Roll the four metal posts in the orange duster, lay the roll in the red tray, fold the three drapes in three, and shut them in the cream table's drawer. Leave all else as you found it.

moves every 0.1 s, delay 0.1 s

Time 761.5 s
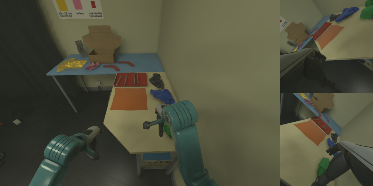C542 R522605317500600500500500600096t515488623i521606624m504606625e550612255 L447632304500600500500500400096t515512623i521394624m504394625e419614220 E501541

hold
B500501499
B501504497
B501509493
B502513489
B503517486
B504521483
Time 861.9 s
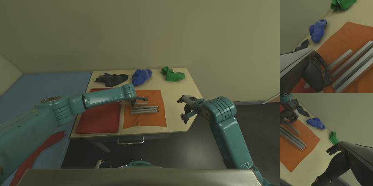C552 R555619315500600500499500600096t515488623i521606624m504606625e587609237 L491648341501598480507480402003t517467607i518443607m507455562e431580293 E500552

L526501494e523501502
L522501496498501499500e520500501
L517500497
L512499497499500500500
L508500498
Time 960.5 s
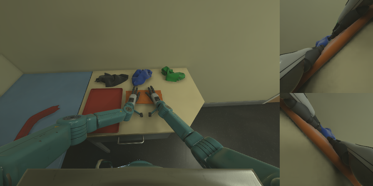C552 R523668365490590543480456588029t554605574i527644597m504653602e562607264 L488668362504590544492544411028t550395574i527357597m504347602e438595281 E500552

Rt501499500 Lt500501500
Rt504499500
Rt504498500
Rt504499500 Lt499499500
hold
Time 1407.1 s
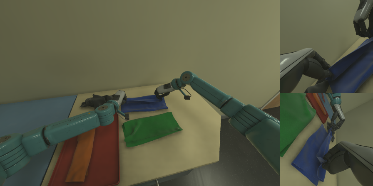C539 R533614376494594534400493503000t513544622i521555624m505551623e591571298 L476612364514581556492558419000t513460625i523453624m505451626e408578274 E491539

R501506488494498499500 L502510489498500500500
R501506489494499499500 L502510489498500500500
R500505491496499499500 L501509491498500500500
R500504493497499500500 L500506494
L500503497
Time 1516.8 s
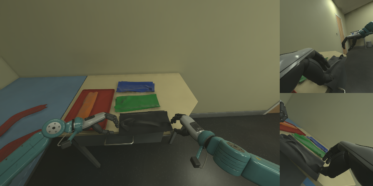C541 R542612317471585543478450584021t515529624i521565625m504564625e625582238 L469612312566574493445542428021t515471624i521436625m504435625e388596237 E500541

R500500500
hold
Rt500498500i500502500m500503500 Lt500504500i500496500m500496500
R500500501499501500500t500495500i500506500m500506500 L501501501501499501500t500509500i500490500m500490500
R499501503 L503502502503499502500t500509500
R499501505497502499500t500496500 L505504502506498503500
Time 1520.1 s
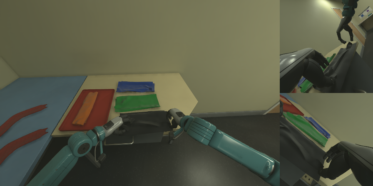C541 R540621328493598521491479597032t515524624i521571625m504570625e609593257 L481624322544581539448558437040t515481624i521426625m504425625e407610231 E500541

R500502500 L496500503
R500501500 L496500503
R499502500 L496500503
R499502500499500500500 L496501503
R499502500 L497501503
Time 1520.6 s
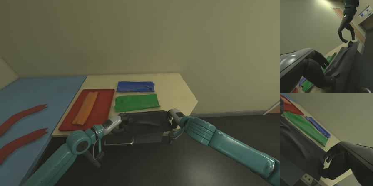C541 R540622328492598520491479597032t515524624i521571625m504570625e609592257 L479624324543582539448557437040t515481624i521426625m504425625e405609233 E500541

R500502500 L498500504
R500503500 L500500504
L502500504
R500502500 L504500503
R500502500 L504500504
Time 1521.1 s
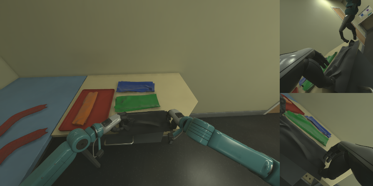C541 R540623328493598520491480597032t515524624i521571625m504570625e609592257 L479624326543582539448557437040t515481624i521426625m504425625e405609235 E500541

R499503500 L504500504
L503500503
R500502500 L504500502
R500502500 L505500501
R500503500 L506500500
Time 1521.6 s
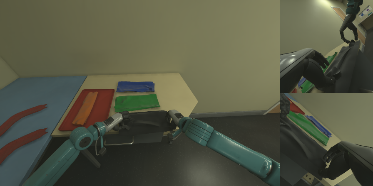C541 R540624328493598520491480597032t515524624i521571625m504570625e608593257 L481624328543582539448557437040t515481624i521426625m504425625e408609236 E500541

R500503500 L505500500
L504499500
R500501500 L503500500
L502500500
hold
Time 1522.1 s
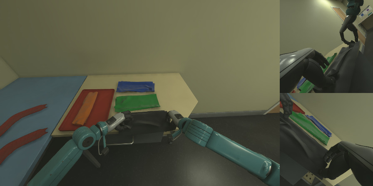C541 R540625328493598520491480597032t515524624i521571625m504570625e608593257 L483624328543582539448557437040t515481624i521426625m504425625e409610236 E500541

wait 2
Rt500504500i500497500m500497500 L500500499t500497500i500502500m500502500
Rt500506500i500495500m500495500 L500501498t500495500i500504500m500504500
Rm500495500 L499502498
Rt500505500i500495500m500495500 L499501498t500496500i500504500m500504500
Rt500504500i500495500m500495500 L500501498t500497500i500504500m500504500
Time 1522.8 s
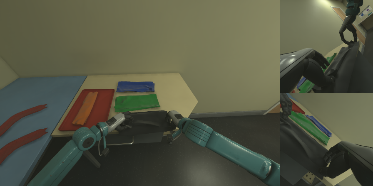C541 R540625328493598520491480597022t515529624i521566625m504566625e608593257 L483624327543582539448557437032t515476624i521429625m504429625e409610236 E500541

Rt500504500i500495500m500495500 L500501498t500497500i500504500m500504500
Rt500504500i500495500m500495500 L500501498t500497500i500504500m500504500
Rt500504500i500495500m500495500 L500501498t500497500i500504500m500504500
Rt500504500i500495500m500495500 L500501498t500497500i500504500m500504500
Rt500504500i500495500m500494500 L499501498t500497500i500504500m500504500
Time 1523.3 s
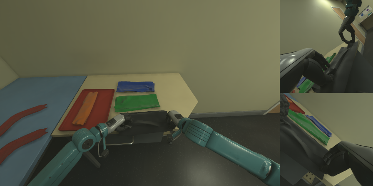C541 R540625328493598520491480597009t516534624i521559626m504558626e608593257 L483625326543582539448557437022t515472624i521435625m504435625e409610235 E500541

Rt500505500i500495500m500494500 L499501498t500496500i500504500m500504500
Rt500505500i500494500m500494500 L500501498t500496500i500504500m500504500
Rt499505500i500494500m500494500 L500502498t500496500i500504500m500504500
Rt499505500i500494499m500494500 L500502498t500496500i500504500m500504500
Rt500507499i500493498 L500502498t500496500i500504500m500504500
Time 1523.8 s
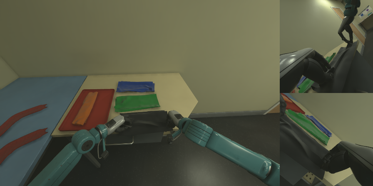C541 R540625328493598520491480597000t515539625i521553626m504550626e608593257 L483625325543582539448557437011t515467624i521441625m504441625e409610233 E500541

Rt500506499i500496499m500498499 L500501498t500496500i500504500m500504500
Rt501511496i499492497m501495497 L499501498t500496500i500505500m500504500
Rt502518493i498487495m501493496 L499501498t500496500i500505500m500504500
Rt502523490i498485493m501491495 Lt499496500i500505500m500504500
Rt502523491i498486494 Lt499496500i500505499m500504500
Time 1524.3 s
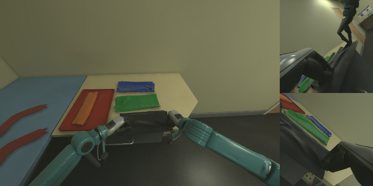C541 R540625328493598520491480597000t515539625i521549625m504549626e608593257 L483626324543582539448557437000t516462624i521447626m504447625e408610232 E500541

Lt500495500i500506499m500505500
Lt500493499m500505500
Li499504499m500501500
Lt502486496i499509497m500504498
Lt502479492i498513494m501506496
Lt503477491i498515494m501507496
Lm501507496
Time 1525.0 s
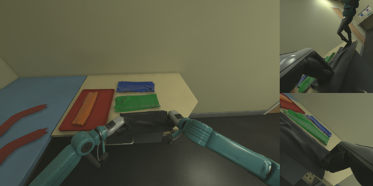C541 R540625328493598520491480597000t514539625i521549625m504548626e608593257 L483626324543582539448557437000t514459625i521450625m504450626e408610232 E500541

hold
hold
R501498501501499500500 L499498501499501500500
R501496503 L497496502499503500500
R501493505501499500500 L496493504498504500500
R501491506501499501500 L495491505497505500500
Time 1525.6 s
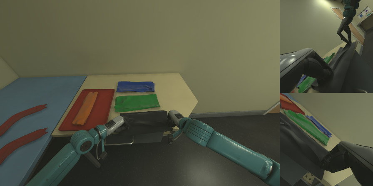C541 R540624329492598521490479597000t514539625i521549625m504548626e609592257 L482625324544582537446557438000t513459625i519451625m504450626e405608236 E500541

R501491506502498501500 L494490505497505500500
R502491507502498501500 L494490505497506500500
R502490507502499501500 L495489505497506500500
R501490507502499501500 L494489506497505500500
R501490506502498501500 L494490505497505500500
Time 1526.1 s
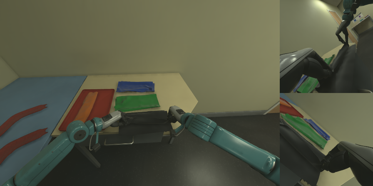C541 R540619332490597524488475596000t514539625i521549625m504548626e610590258 L479619327547584528440553440000t513459625i519451625m504450626e398602244 E500541

R502491506 L494490505497506500500
R502491507501499501500 L495490505497506500500
R501491507502499501500 L495490506497505500500
R501491507502498501500 L496490507498504500500
R500492508502498501500 L496491508498503500500
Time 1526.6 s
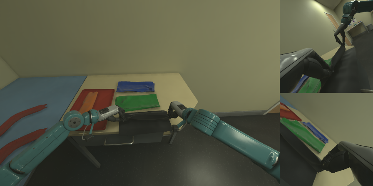C541 R541614336487596526485472595000t514539625i521549625m504548626e611588260 L476614330549585518434550444000t513459625i519451625m504450626e395597252 E500541

R500492509502499502500 L497492509497503501500
R499492509502499502500 L498492510498503501500
R500492509502499501500 L498491510498503501500
R500493508502499501500 L497491509498502500500
R500493508502499502500 L497492509498502500500
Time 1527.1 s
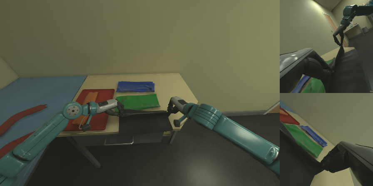C541 R541610340485594529484469594000t514539625i521549625m504548626e611587262 L475610334549586512430547445000t513459625i519451625m504450626e396594258 E500541

R499492508502499502500 L498492510497502501500
R499492509502499501500 L498492510497503501500
R500492509502499501500 L498492509498503500500
R500492509502499501500 L498492509498502500500
R500493508502499501500 L497491509498502501500
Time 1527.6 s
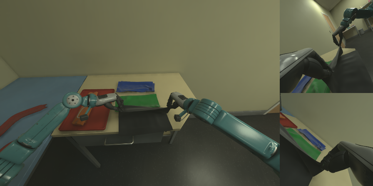C541 R540606345482593532483465592000t514539625i521549625m504548626e610586264 L474605338549587506428544447000t513459625i519451625m504450626e398591265 E500541

R499493509502499501500 L497492510498502501500
R499494510502499501500 L498493510498502500500
R499495511e499495507 L499495511
R500496511 L499495511
R500496511 L498495511
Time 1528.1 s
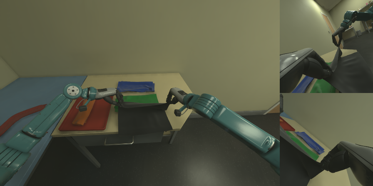C541 R539602351480592534483462591000t514539625i521549625m504548626e609584267 L473602344549587502426542448000t513459625i519451625m504450626e401588271 E500541

R499496511 L498495512
R499496511 L499496512
R499497511 L499496511
R500497509 L499497509
R500498506 L499497506
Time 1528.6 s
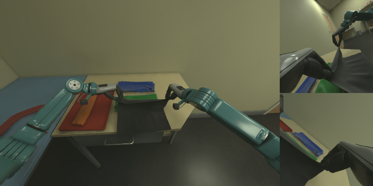C541 R539601356480592534483462591000t514539625i521549625m504548626e607583271 L472600350549587502426542448000t513459625i519451625m504450626e404586275 E500541

R500498503 L499499503
R500499501
hold
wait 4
R499502501 L499502499
R497503501 L497504499
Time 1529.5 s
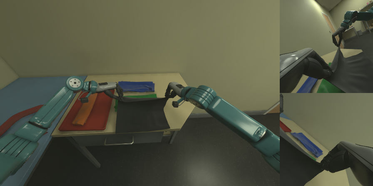C541 R539600357480592534483462591000t514539625i521549625m504548626e606583272 L472599351549587502426542448000t513459625i519451625m504450626e404586276 E500541

R495505502 L495507498
R494506502 L494509497501500501500
R493507502500501501500 L494510496
R493507502 L494510496
R495507500 L496509495
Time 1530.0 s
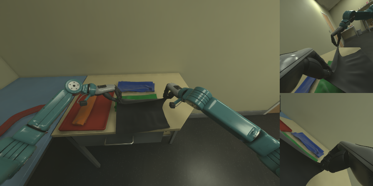C541 R536603358479592534484462591000t514539625i521549625m504548626e603586272 L470603349548588503426542448000t513459625i519451625m504450626e402588273 E500541

R496507497 L497508494
R498506493501500500500 L499506492
R500505490502500500500 L500505491
R501505489502500500500 L500505491
R501505488 L501505491
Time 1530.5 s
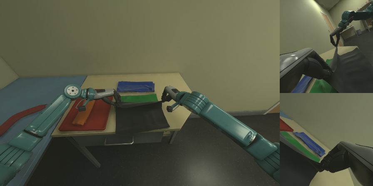C541 R534606355479591536484461590000t514539625i521549625m504548626e603588269 L469607346548588503426542448000t513459625i519451625m504450626e400590269 E500541

R502505488502500500500 L501505491
R502505489 L501505491
R501506489502500501500 L500505491
R501506489 L500505491
R501505489502500500500 L501505491
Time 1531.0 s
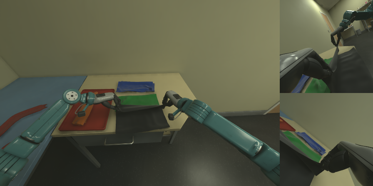C541 R535609349478590539484458589000t514539625i521549625m504548626e606591263 L469610341548588503426542448000t513459625i519451625m504450626e398591265 E500541

R501505489502500500500 L501505491e494500492
R501506489502500500500 L501506491501500500500
R501507489502500500500 L500506491
R501507489502500501500 L501506491501501499500
R501507490502500501500 L501506491502501499500
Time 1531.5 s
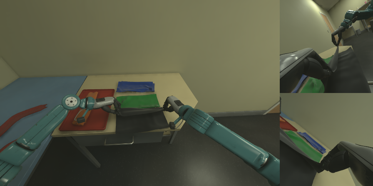C541 R536613343478588542485454587000t514539625i521549625m504548626e608593257 L470613336548587504426543449000t513459625i519451625m504450626e396593261 E500541

R501507490503500500500 L500506491
R501507489503500500500 L500506491501501500500
R501507489503500500500e505502488 L501506491502501500500
R501506489 L501506491
R501507489502500501500 L500506491502501499500
